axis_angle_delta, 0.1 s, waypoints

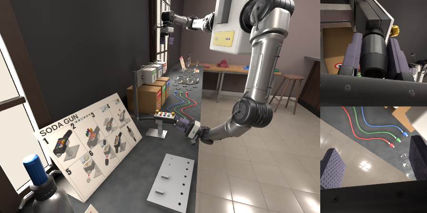R 326 -402 510, 4 3 -100, 47 -88 -1, 94. L 313 112 101, 87 -35 34, -33 10 94, 33. Base. Camera 517 824 549, -11 -90 -42, -99 11 1

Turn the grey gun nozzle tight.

right position: 0.0 0.0 0.1
left position: 0.0 0.0 0.0; rotation: 0.86 -0.35 0.36 7.0; gripper: 2.6
base: 0.0 0.0 0.0
